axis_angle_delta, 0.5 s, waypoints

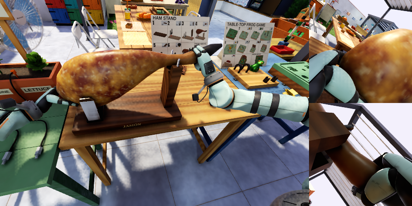R 593 -344 263, 100 3 -8, 7 29 95, 0, tips 12 32 100, 14 48 101, 4 40 99. L 612 84 144, -10 -99 -6, -100 9 2, 81, tips -3 1 103, 12 -95 100, -2 -93 104. Base. Head -21 34. Camera 202 -33 480, 62 -30 -72, -35 -93 8

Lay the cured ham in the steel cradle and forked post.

right position: 0.0 0.4 -0.3; rotation: 0.02 -0.93 0.37 3.9; thumb: 0.7 3.1 -1.9; index: 0.3 -1.6 -0.7; middle: 0.0 -0.2 -0.1
left position: -0.5 0.0 0.4; rotation: -0.04 -0.99 0.14 5.9; gripper: 6.8; thumb: 1.5 -4.6 -0.3; index: 0.4 3.2 0.6; middle: 0.5 2.3 0.2
base: 0.0 0.0 0.0
head: -0.1 0.1
